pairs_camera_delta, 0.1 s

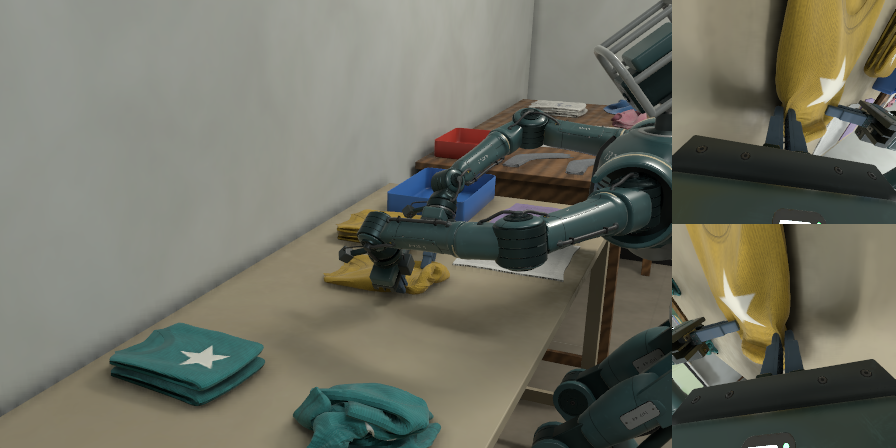R 203 93 1878, -27 90 -33, 33 41 85, 5. L 136 129 1764, 28 55 78, 32 -82 46, 4. Base. Camera 676, 0 -95 -30

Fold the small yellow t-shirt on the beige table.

R: position x=+1 y=+0 z=+2 rotation rx=+0.5 ry=+0.0 rz=-0.1 grip=-5 | L: position x=-1 y=+1 z=-1 rotation rx=-0.3 ry=-0.1 rz=+0.1 grip=-4 | base forward=+0 left=+0 turn_left=+0.0
